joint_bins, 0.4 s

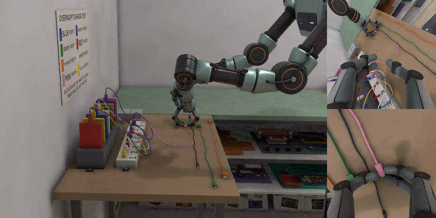R joints 31 -3 45 -3 -76 11, 563 -202 859, 0 0 -100, 99 -15 0, 11, tips 0 -15 129, 12 13 130, -12 14 130. L joints 28 5 72 51 -95 -49, 575 113 1046, 5 -71 -70, -58 55 -60, 20, tips 0 19 145, 12 -18 146, -12 -18 147. Torso joints 909. Base. Camera 555 1409 1398, 7 -96 -27, -100 -7 1

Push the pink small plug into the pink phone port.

128 128 128 128 128 128 13 128 126 128 128 128 128 128 123 128 128 128 128 128 128 128 40 128 128 128 128 128 128 128 128 128 128 128 128 128
